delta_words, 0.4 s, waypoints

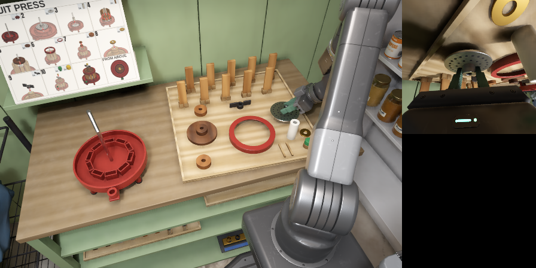R 291 782 808, -56 77 31, -49 0 -87, 31. Base. Camera 833, -4 75 66, 100 5 0

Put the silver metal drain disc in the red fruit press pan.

R left 116 up 101 near 42 ccw 12 close 10 B500500500
